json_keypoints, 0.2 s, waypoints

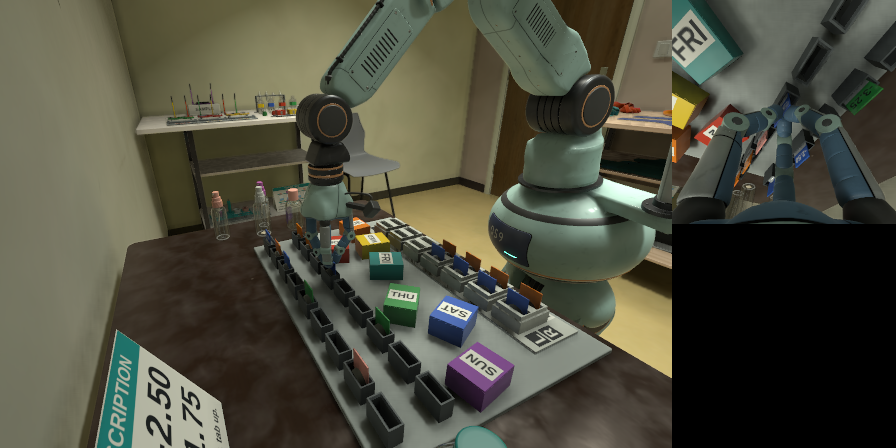R 520 103 63, 0 0 -100, 97 24 0, 1, tips 0 -10 147, 6 4 147, -7 4 147. Base. Camera 607 656 376, -17 -90 -40, -98 19 -3
{"arm": {"points": [520.3, 102.6, 183.4, 509.9, 100.4, 63.5, 530.0, 105.3, 63.4], "thumb": [0.0, -9.5, 147.1], "index": [6.2, 4.4, 146.9], "middle": [-6.7, 4.5, 147.0]}, "base": [0.0, 0.0, 0.000]}

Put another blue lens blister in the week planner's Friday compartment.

{"arm": {"points": [520.3, 102.6, 186.4, 510.3, 100.5, 66.4, 529.7, 105.3, 66.4], "thumb": [0.0, 2.5, 141.1], "index": [-6.9, -4.6, 138.9], "middle": [4.6, -2.9, 138.5]}}
